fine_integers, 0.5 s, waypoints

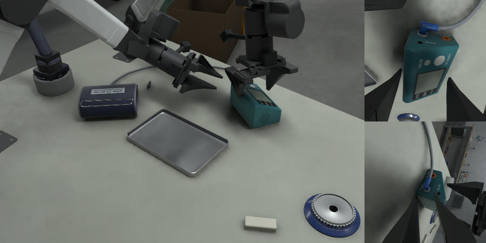R 396 181 43, 88 22 -41, 30 40 86, 29. L 504 164 63, 20 -10 -97, 62 78 4, 75. Camera 780 -549 564, -44 65 -62, 84 54 -3
39607,18143,4308,10227,18697,9314,2900,50366,16411,6324,9737,27494,-471,7500

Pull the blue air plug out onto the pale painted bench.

41142,18710,3514,10173,18508,9285,2900,50874,16557,4251,9738,27362,-726,7500
